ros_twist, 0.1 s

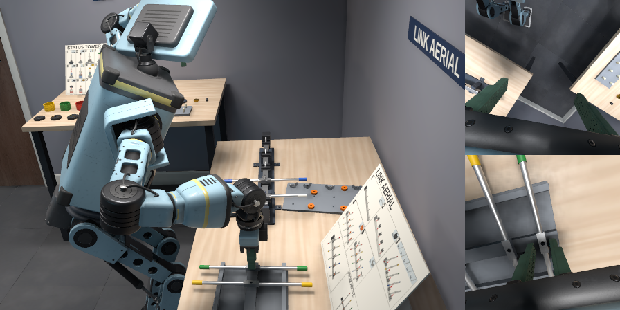R 290 -537 807, 0 0 -100, 36 93 0, 25. L 290 356 1136, 0 0 -100, 0 100 0, 110. Base. Camera 37 -1468 1628, 21 86 -46, 96 -27 -7

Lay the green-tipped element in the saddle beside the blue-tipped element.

right_twist: {linear: {x: 0.002, y: 0.003, z: -0.029}, angular: {x: 0.00, y: 0.00, z: 0.00}}
right_gripper: {position: 0.025}
left_twist: {linear: {x: 0.000, y: 0.000, z: 0.000}, angular: {x: 0.00, y: 0.00, z: 0.00}}
left_gripper: {position: 0.110}
cmd_vel: {linear: {x: 0.000, y: 0.000}, angular: {z: 0.00}}
